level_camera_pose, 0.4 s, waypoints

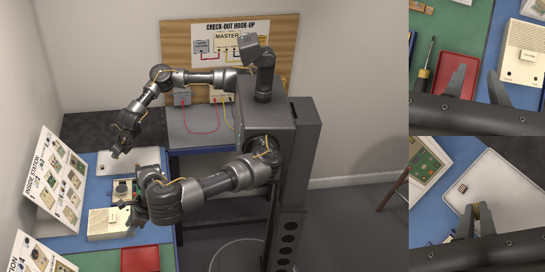R -417 1289 1446, -48 84 25, 46 0 89, 11. L -278 1228 967, -47 88 -6, -13 0 99, 36. Base. Camera 1382, 0 63 78, 100 0 0
R396822612452584525546500589011 L431807492453588494487500599036 B500500500

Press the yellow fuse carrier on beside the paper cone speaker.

R404823591446584501502500600000
